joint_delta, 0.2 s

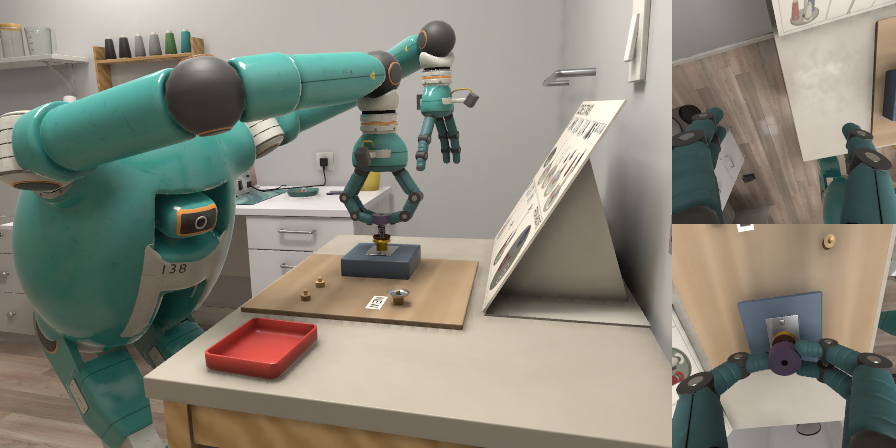R joints 131 25 -74 78 101 -94 -110, 475 111 84, -1 1 -100, -98 -22 0, 22, tips 0 -21 129, 12 18 131, -12 18 131. L joints 148 104 -99 107 -69 100 -57, 444 393 161, 0 0 -100, 0 -100 0, 126, tips 0 75 145, 12 -74 147, -12 -74 147. Torso joints 342. Camera 918 -644 266, -57 80 -20, 82 57 -4

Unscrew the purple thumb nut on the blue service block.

R507501508501498490213485t500506497i500495498m500495497 L509500507496503512502500 T493
